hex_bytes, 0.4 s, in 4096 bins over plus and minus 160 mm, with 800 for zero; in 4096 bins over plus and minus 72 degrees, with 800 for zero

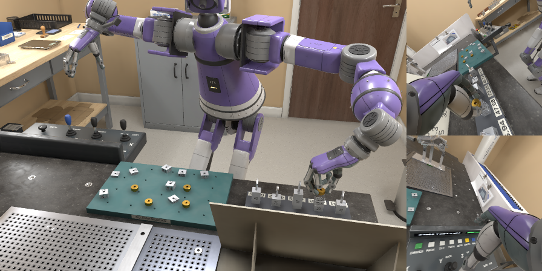R -409 423 1242, 0 100 0, -73 0 -68, 96, tips 15 -12 123, 21 106 124, 4 106 125, -13 107 122. L 304 603 789, 0 100 0, 100 0 -10, 17, tips 15 -31 125, 24 -63 125, 6 -63 125, -10 -43 56. Camera 695, -1 48 87, 100 1 0

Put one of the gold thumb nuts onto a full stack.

8008008008008008000008008008008008008008008008008008008007FD8037FC7FA7F937FB4080184F8048017B28028007AF804800821847
